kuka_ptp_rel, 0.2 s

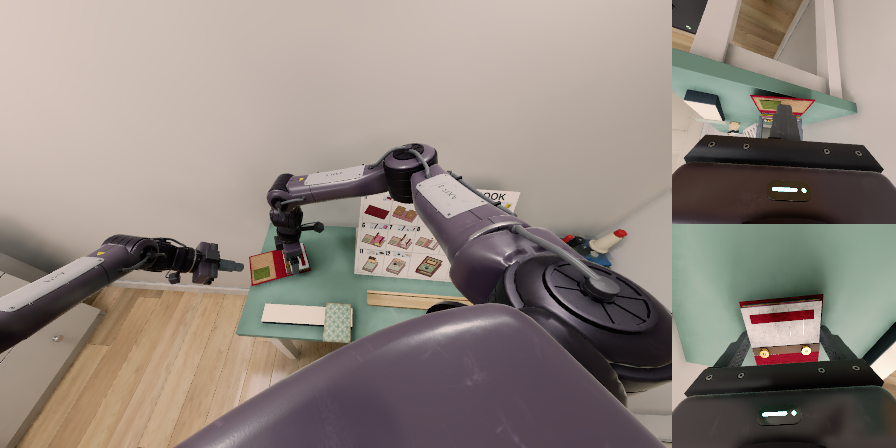R joints 77 23 -102 75 -65 -5 62, 521 -88 824, 2 8 -100, -98 19 0, 97. L joints 77 29 -112 61 -36 42 34, 554 74 846, -13 -69 -71, 98 -19 0, 0. Torso joints 777. Base. Head -29 52. Camera 124 -35 1482, 54 -30 -79, -48 -88 0

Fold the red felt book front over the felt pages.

R: PTP_REL {A1 0.40, A2 3.87, A3 -0.31, A4 3.49, A5 3.99, A6 1.78, A7 -0.81}
R: GRIP(87.5)
L: PTP_REL {A1 0.15, A2 0.11, A3 0.04, A4 0.19, A5 -0.10, A6 -0.01, A7 0.06}
L: GRIP(1.2)
SET_torso({t1 -1.4})
